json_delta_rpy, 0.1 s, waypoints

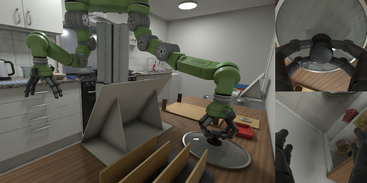R 384 -251 1002, 0 0 -100, 0 100 0, 126, tips 18 -74 147, 18 74 147, -18 74 147, -18 -74 147. L 532 542 902, 0 0 -100, -12 -99 -1, 29, tips 19 23 131, 18 -22 131, -18 -22 131, -18 22 131. Base. Camera 1047 226 1192, -97 -1 -22, -2 100 4

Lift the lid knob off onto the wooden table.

{"right": {"position": {"x": 0.2, "y": -0.4, "z": -0.2}, "rotation": {"roll": 0.1, "pitch": 0.0, "yaw": 0.0}}, "left": {"position": {"x": -0.6, "y": 0.5, "z": -0.3}, "rotation": {"roll": 0.0, "pitch": 0.0, "yaw": -0.9}, "grip": 0.19, "thumb": {"thumb_x": 0.0, "thumb_y": -1.4, "thumb_z": -0.1}, "index": {"index_x": 0.0, "index_y": 3.9, "index_z": 0.0}, "middle": {"middle_x": 0.0, "middle_y": 3.8, "middle_z": 0.0}, "ring": {"ring_x": 0.0, "ring_y": -4.4, "ring_z": -0.2}}, "base": {"forward": 0.2, "left": 0.0, "turn_left": -0.1}}
